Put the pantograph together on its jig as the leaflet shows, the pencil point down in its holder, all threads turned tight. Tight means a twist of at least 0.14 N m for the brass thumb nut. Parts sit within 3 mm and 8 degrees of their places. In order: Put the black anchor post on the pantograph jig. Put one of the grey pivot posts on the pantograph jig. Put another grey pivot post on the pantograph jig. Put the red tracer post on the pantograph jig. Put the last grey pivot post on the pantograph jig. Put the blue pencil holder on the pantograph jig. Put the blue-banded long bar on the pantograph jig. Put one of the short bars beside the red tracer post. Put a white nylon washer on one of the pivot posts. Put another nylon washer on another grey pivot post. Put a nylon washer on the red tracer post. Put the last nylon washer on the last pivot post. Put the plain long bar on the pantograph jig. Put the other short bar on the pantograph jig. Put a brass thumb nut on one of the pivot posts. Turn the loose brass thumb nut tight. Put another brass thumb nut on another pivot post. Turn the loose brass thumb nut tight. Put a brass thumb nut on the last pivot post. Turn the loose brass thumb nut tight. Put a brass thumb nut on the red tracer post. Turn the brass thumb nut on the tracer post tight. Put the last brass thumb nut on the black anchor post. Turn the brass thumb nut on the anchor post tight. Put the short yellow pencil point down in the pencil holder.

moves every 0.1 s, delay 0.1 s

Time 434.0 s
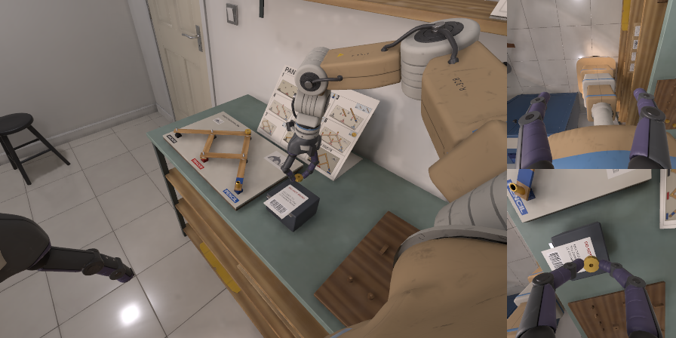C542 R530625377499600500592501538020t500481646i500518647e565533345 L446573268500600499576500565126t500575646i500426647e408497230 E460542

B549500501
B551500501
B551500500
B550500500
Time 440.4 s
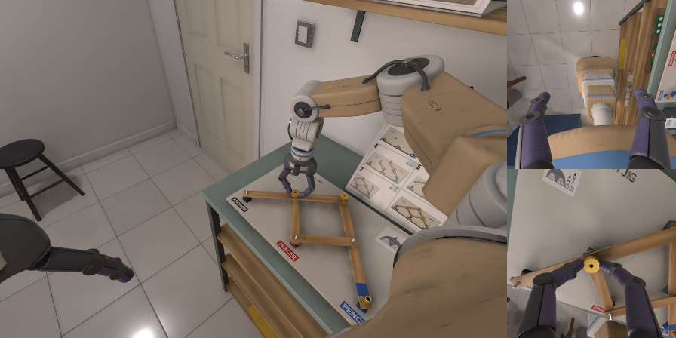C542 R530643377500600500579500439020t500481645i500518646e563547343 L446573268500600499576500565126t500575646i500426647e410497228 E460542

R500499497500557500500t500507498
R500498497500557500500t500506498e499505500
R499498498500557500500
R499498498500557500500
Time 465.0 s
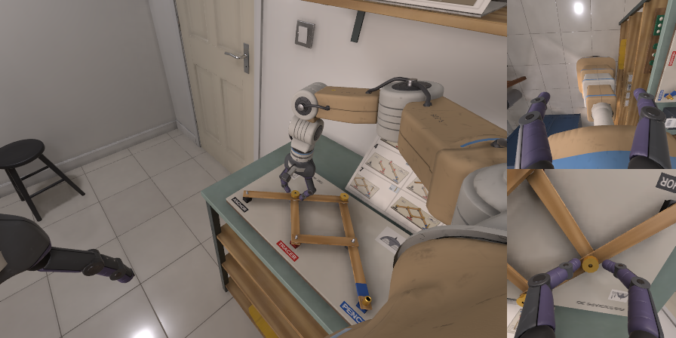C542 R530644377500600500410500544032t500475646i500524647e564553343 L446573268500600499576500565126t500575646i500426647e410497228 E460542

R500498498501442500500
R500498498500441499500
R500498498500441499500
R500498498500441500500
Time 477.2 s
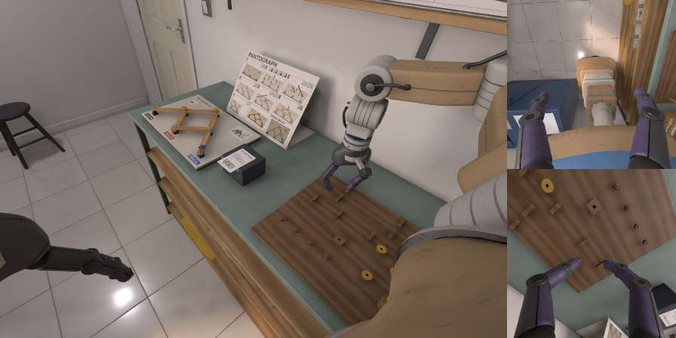C542 R558626367500600501400500494037t500473645i500526646e595539329 L445573268500600499576500565126t500575646i500426647e411497227 E460542

B451500500
B456500500
B460500500
B465500500
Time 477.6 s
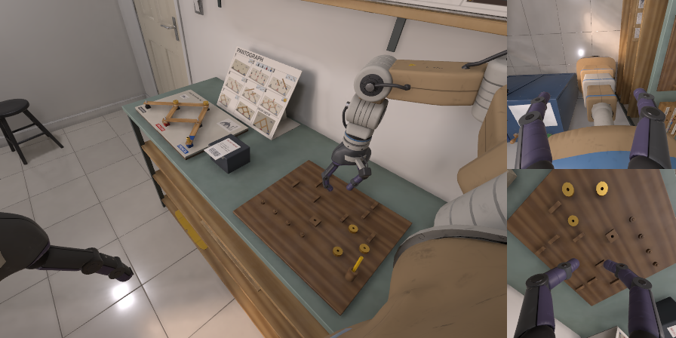C542 R558626367500600500400500494037t500473645i500526646e594539330 L445573269500600499576500565126t500575646i500426647e411497227 E460542

B471500500
B477500500
B483500500
B488500500
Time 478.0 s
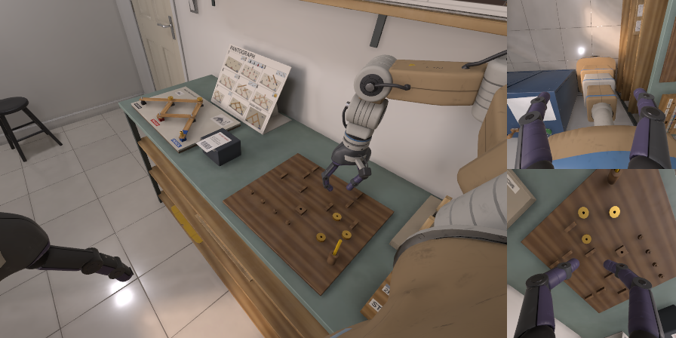C542 R558626367500600501400500494037t500473645i500526646e593539331 L445573269500600499576500565126t500575646i500426647e410497228 E460542

B493500500
hold
hold
hold
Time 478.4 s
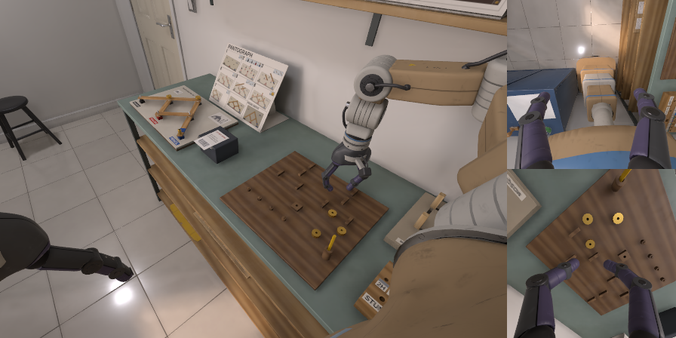C542 R558626367500600501400500494037t500473645i500526646e593539331 L445573269500600499576500565126t500575646i500426647e409497228 E460542

hold
hold
R501509498
R501521498
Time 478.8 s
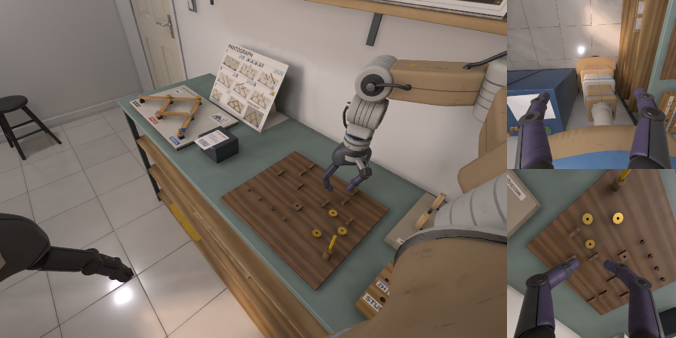C542 R558626367500600501400500494037t500473645i500526646e593539331 L446573268500600499576500565126t500575646i500426647e410497228 E460542

R501535498
R501542498
R501537498501499500500
R501526498
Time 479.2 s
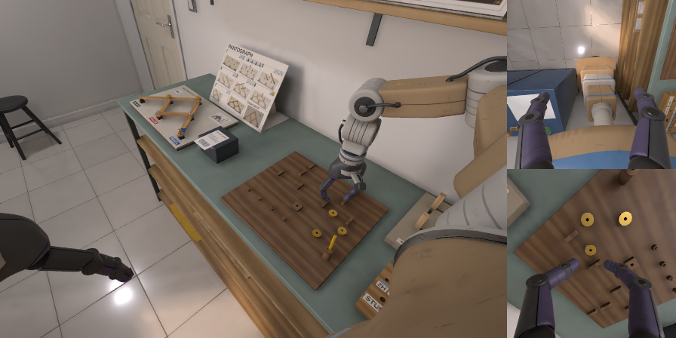C542 R559642366500600500400500494037t500473645i500526646e590543334 L446573268500600499576500565126t500575646i500426647e410497228 E460542

R500513498
hold
R500498498500500501500
hold
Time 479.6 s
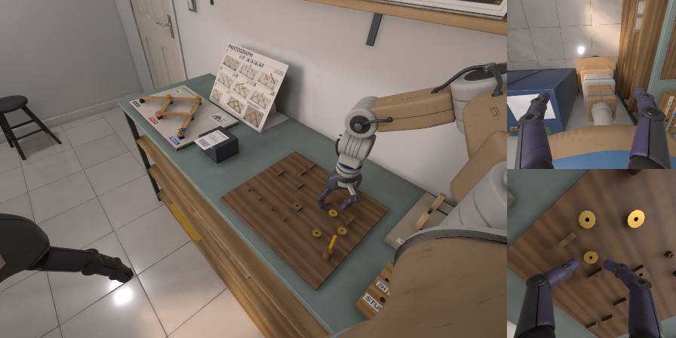C542 R559647366500600501400500493037t500473645i500526646e589544334 L446573268500600499576500565126t500575646i500426647e410497228 E460542

hold
R500507499
R501514499
R501516499
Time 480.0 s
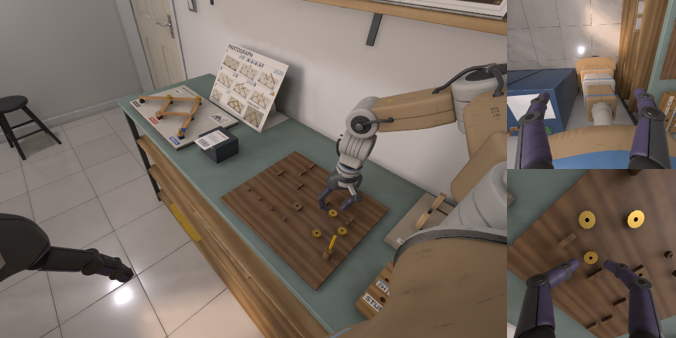C542 R559649366500600500400500493037t500473645i500526646e588545335 L446573268500600499576500565126t500575646i500426647e410497228 E460542

R500512499
R500506499
hold
hold
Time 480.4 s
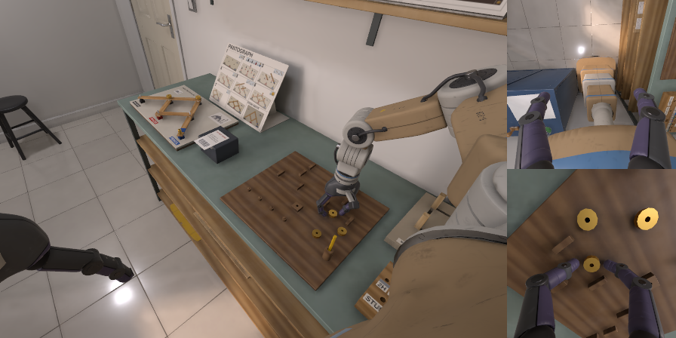C542 R559654366500600500400500493036t500473645i500526646e586547335 L446573268500600499576500565126t500575646i500426647e410497228 E460542

Rt500504500i500496500
hold
Ri500496500
Rt500504500i500496500
Ri500496500
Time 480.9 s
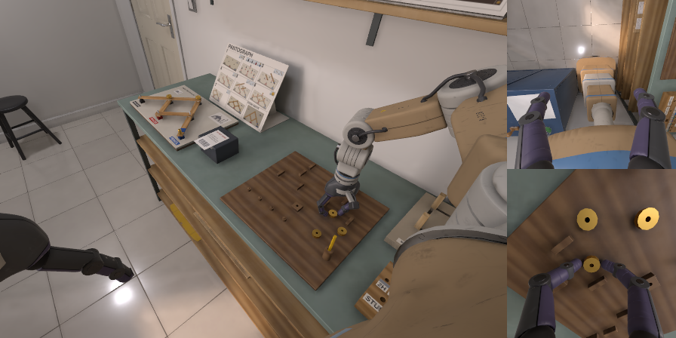C542 R559654366499600500400499493027t500477645i500522646e586547335 L446573268500600499576500565126t500575646i500426647e410497228 E460542

Rt500503500i500496500
Rt500503500i500496500
Rt500499500i500499500
Rt500503499i500493498
Rt500507497i500487495
